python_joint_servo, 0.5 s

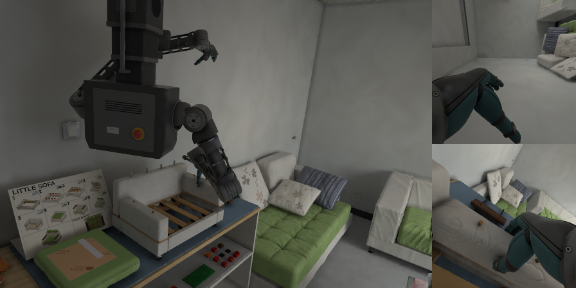R joints 3 29 -34 116 -7 -85 67, 452 -200 230, 0 2 -100, 89 -45 -1, 53, tips 15 13 124, 21 80 126, 4 80 125, -12 81 122. L joints 133 -8 -84 68 57 -89 20, 529 -138 911, 67 51 -54, -71 65 -27, 96, tips 15 12 123, 21 -106 124, 4 -106 125, -13 -107 122. Torso joints 585. Base. Camera -1032 -534 864, 95 18 -25, 21 -97 9
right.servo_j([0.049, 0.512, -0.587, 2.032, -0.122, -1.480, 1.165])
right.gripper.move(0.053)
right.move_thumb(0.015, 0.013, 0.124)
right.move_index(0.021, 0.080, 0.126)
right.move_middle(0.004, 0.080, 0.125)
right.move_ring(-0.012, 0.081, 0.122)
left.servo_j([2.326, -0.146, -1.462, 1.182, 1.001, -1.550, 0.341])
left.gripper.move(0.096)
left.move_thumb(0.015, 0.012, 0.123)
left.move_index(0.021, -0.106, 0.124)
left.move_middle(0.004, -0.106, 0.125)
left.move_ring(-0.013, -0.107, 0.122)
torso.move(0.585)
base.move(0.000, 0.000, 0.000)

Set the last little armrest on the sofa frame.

right.servo_j([0.032, 0.502, -0.603, 1.959, -0.151, -1.403, 1.192])
right.gripper.move(0.038)
right.move_thumb(0.015, 0.038, 0.120)
right.move_index(0.021, 0.065, 0.123)
right.move_middle(0.004, 0.072, 0.124)
right.move_ring(-0.012, 0.077, 0.122)
